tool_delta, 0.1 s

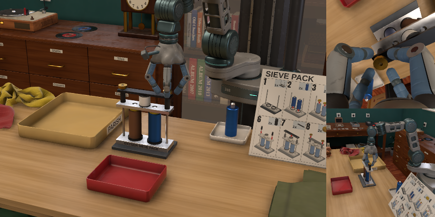R 21 548 1448, 0 100 0, 6 0 100, 43, tips 0 -31 157, 31 0 157, 0 31 157, -31 0 158. Base. Camera 777, 0 39 92, 100 -1 0

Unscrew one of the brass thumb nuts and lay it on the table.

R500500500500500504499t500501499i499500500m500500500r500500499 B500500500
